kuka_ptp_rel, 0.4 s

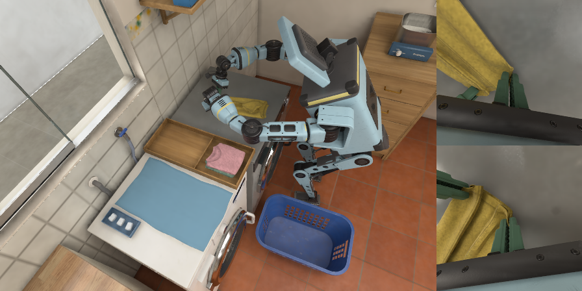R joints 120 10 -84 50 -84 73 -10, 695 -28 868, 15 37 -92, 76 -64 -13, 3. L joints 117 17 -77 58 90 -77 -6, 689 78 868, 15 -35 -93, 72 68 -14, 5. Torso joints 322. Base. Camera 250 1072 2023, 24 -53 -82, -95 -28 -10

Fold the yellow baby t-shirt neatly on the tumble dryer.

R: PTP_REL {A1 2.12, A2 0.67, A3 0.51, A4 1.90, A5 0.33, A6 1.85, A7 -0.73}
R: GRIP(3.6)
L: PTP_REL {A1 2.02, A2 0.52, A3 0.64, A4 1.94, A5 -0.11, A6 -2.11, A7 -0.66}
L: GRIP(6.0)
